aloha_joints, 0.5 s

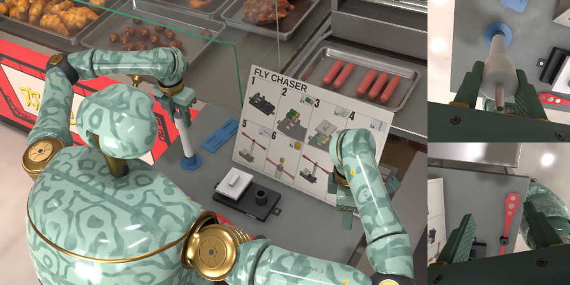R joints 137 85 -108 127 -122 128 -112, 362 -378 1030, 0 0 -100, -94 -34 0, 60. L joints 107 43 -89 112 134 -113 -73, 464 172 983, 0 -1 -100, 1 -100 1, 37. Torso joints 266. Base. Camera -341 -650 2062, 52 46 -72, 55 -82 -13
[1.867, 0.744, -1.553, 1.948, 2.334, -1.981, -1.275, 0.34, 2.385, 1.475, -1.885, 2.217, -2.132, 2.230, -1.957, 0.55, 0.266, 0.000, 0.000, 0.000]

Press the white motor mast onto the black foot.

[1.998, 0.695, -1.555, 1.903, 2.491, -2.045, -1.226, 0.00, 2.385, 1.476, -1.886, 2.216, -2.133, 2.230, -1.959, 0.55, 0.266, 0.000, 0.000, 0.000]
